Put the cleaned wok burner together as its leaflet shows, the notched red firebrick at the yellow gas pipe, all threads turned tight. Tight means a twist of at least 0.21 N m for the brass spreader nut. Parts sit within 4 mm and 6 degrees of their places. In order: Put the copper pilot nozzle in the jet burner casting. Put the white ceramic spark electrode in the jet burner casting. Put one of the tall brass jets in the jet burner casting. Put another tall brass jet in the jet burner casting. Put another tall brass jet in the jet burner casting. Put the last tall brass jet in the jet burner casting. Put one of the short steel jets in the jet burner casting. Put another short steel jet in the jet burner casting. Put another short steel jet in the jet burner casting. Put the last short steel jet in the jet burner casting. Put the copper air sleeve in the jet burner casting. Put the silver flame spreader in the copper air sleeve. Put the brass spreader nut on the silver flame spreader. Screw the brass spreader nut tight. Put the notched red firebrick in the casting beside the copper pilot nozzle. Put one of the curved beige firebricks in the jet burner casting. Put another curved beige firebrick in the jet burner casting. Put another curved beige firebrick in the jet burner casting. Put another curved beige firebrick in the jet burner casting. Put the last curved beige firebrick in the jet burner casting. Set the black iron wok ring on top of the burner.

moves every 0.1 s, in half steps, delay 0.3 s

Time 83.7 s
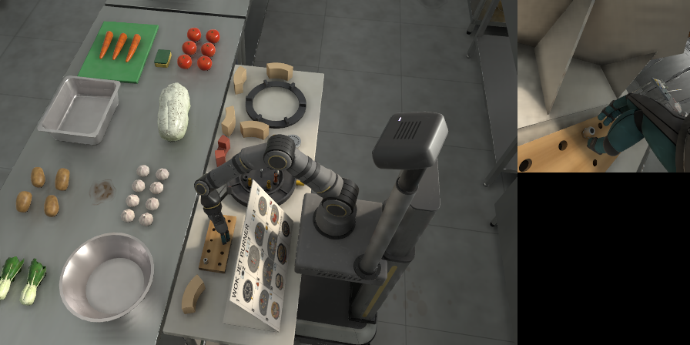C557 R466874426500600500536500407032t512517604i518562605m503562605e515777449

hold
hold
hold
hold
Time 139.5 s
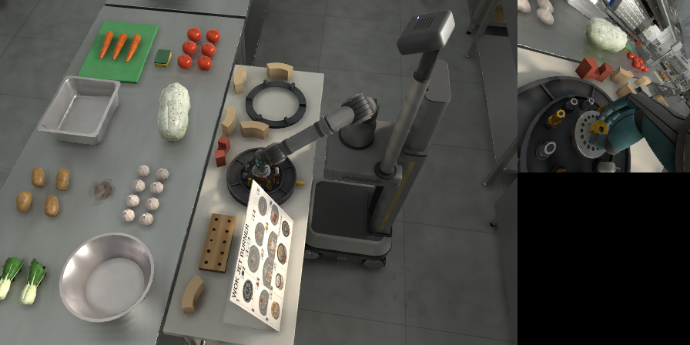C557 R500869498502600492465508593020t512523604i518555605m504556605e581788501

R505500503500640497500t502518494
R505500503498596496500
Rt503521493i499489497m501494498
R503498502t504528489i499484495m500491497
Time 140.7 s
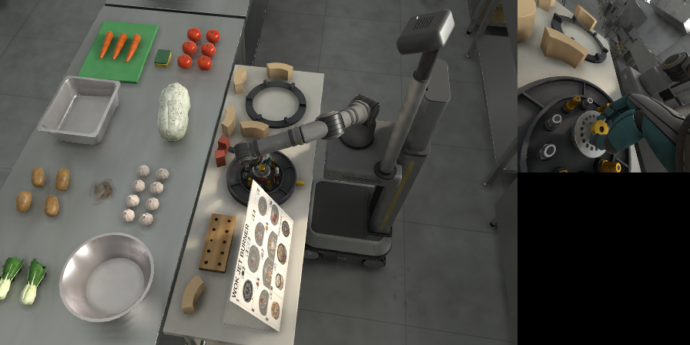C557 R500869498494600495573508568022t512522604i518556605m503556605e560806498

R500500500501352498500t500497499i500504500m500504500e589436489
R500500500501344498500m500502500
R500498500501340498500t499498500
R500500500501340498500
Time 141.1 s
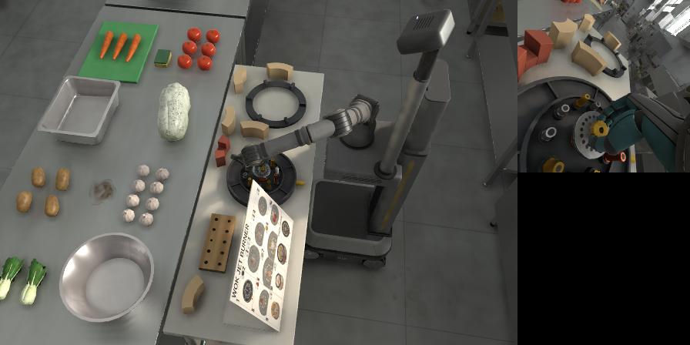C557 R500869498497600492527508596028t512519604i518558605m503560605e569799496

R500500497501340498500
R501502496500340500500t500501500
R503502495500340500500
R505500496497350500500t501500500
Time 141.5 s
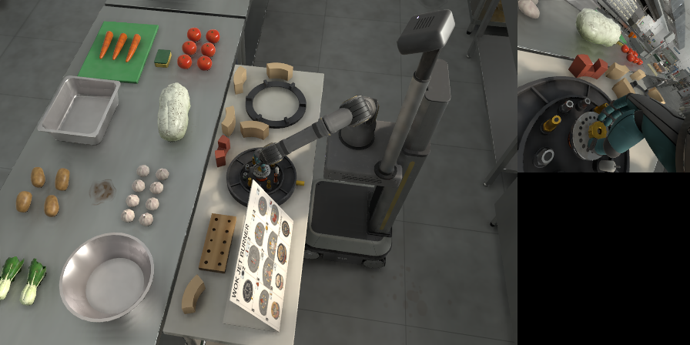C557 R499869498504600493454508589032t512516604i518561605m503561605e579789500

R505500496497366500500
R501498498499380502500i500501500m500501500
R500496500499392502500
R499494502498398503500
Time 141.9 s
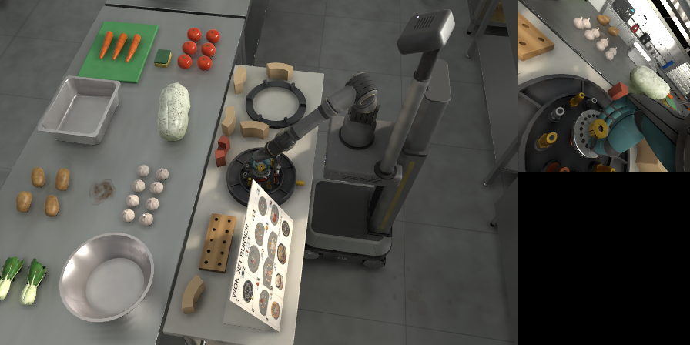C557 R500870498509600498403509524031t512517604i518561605m503561605e584778514

R498494503498404503500
R498494503498398503500m501501501
R497492500497388500500
R498492499496376499500e440524553
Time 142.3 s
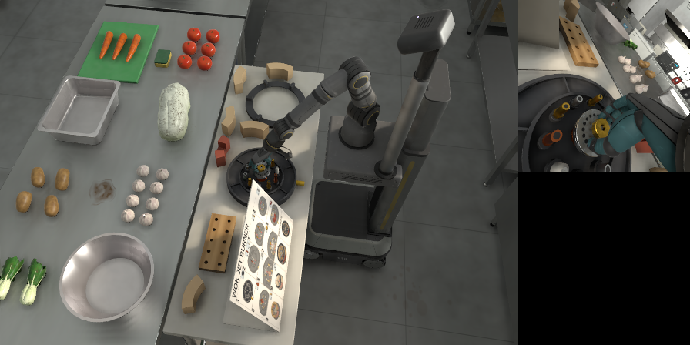C557 R501870498509600504407510466032t512517604i518562605m503561605e579774529

R498492496494362498500
R500494497493350500500
R500496500493344500500
R500496503496342499500
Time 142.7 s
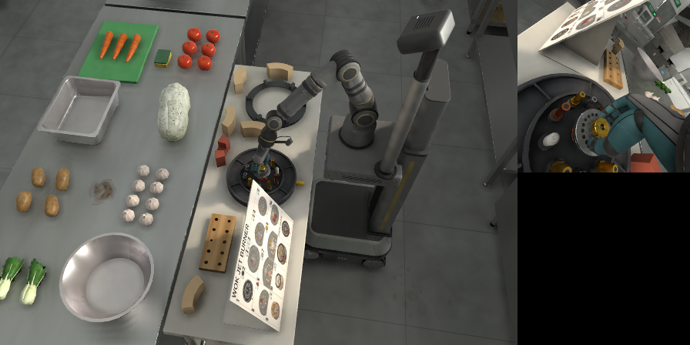C557 R501870498505599509443511418033t512517604i518562605m504562606e572776539

R499498504497342498500
R498498506498342499500
R500500507500342497500
R500500507500342497500
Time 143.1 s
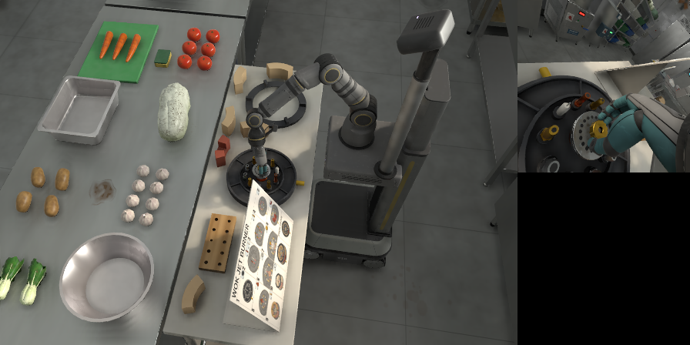C557 R501869497498600509524509403033t512517604i518562605m504562606e559783544

R498498506500342497500
R499498504501354498500
R499498504501396498500
R500498503501442498500
